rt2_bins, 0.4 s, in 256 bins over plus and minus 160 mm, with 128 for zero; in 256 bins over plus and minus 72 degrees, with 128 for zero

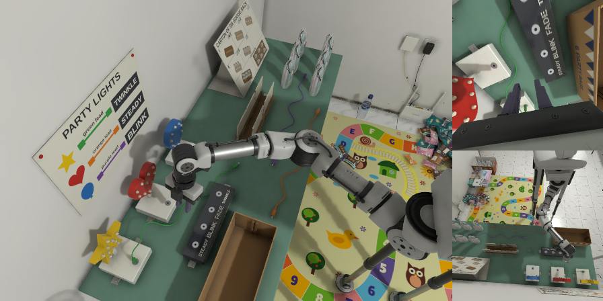R 892 32 157, 6 18 -98, -95 31 0, 28. Base. Camera 630 452 1105, 16 -57 -80, -96 -28 0

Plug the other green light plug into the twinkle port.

0 118 91 126 117 136 60 189 128 128 128
